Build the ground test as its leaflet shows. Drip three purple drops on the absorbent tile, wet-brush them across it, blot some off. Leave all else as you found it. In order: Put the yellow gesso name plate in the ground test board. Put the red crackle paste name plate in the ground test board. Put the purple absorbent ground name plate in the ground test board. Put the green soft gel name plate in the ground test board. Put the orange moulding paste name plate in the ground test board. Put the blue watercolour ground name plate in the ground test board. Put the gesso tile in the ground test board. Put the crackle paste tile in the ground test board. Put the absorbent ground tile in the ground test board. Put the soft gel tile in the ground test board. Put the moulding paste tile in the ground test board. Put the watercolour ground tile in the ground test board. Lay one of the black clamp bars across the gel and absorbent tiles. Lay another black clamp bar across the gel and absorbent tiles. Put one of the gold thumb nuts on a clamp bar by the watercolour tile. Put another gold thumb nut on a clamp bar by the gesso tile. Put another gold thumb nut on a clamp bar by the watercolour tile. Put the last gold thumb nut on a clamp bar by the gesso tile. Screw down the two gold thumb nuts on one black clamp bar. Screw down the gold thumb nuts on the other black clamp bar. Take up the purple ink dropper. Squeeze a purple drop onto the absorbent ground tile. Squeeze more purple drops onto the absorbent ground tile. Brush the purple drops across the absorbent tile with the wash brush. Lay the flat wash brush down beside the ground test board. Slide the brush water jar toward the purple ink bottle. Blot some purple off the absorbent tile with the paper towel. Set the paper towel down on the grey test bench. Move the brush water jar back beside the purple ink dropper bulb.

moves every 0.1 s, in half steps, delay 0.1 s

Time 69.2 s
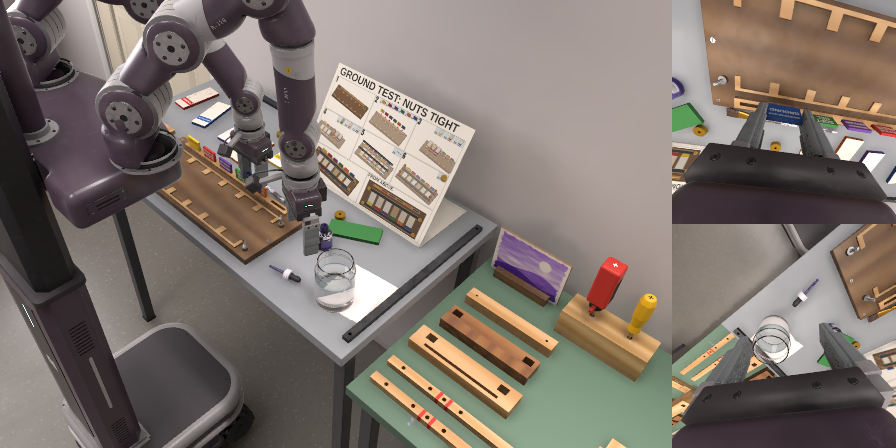C543 R491712468501600500465500594094e477586469 L462733537500600501428499570047e417622538

L545528486
L517530493498500496500
L500520498
hold
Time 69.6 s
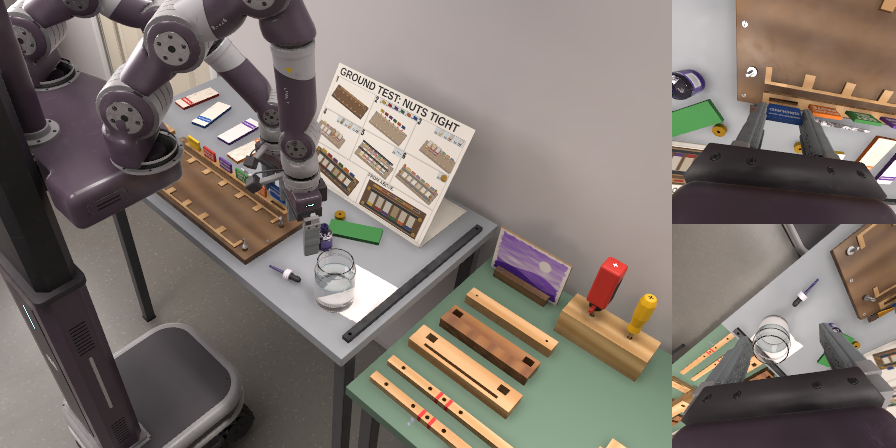C543 R491712468500600500465500594094e477586470 L474738533500600500429500570047e423633537

hold
hold
hold
hold
hold
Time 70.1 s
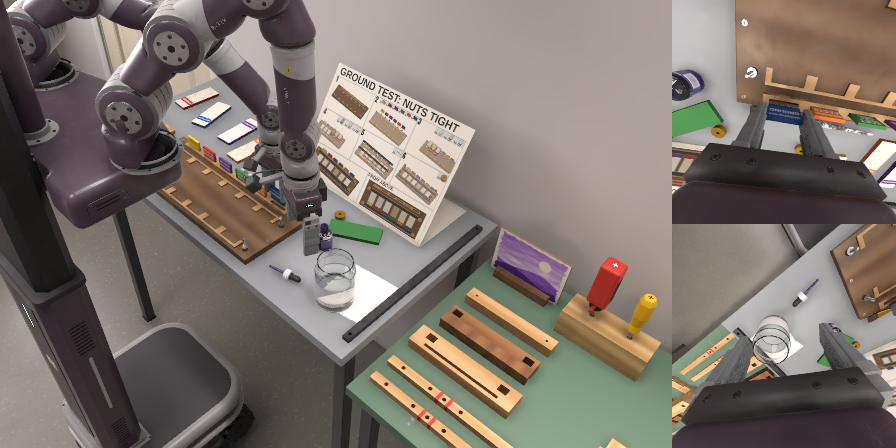C543 R491712468500600500465500594094e477586469 L473739533501600500429501570047e423634537

L498500500
L496506500
L496508498
L496510498500502500500
L498510498
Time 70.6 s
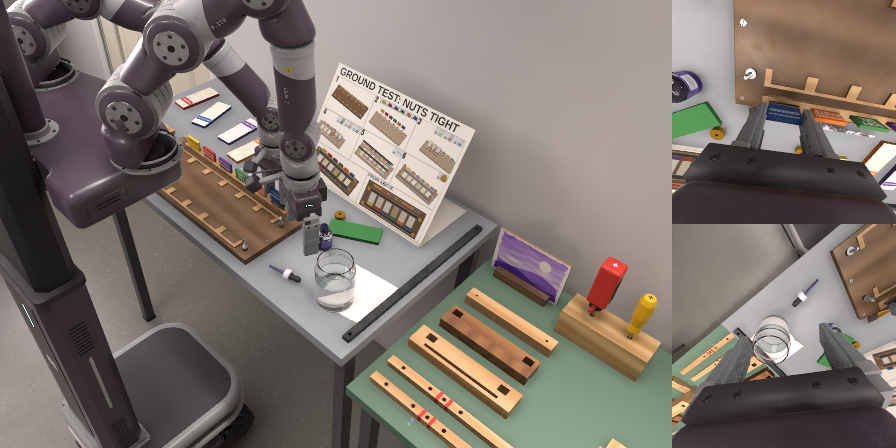C543 R491712468500600500465500594094e477586469 L473741533501600500429501570047e423635536

L498508500
L498506500
L496508500
L498498500
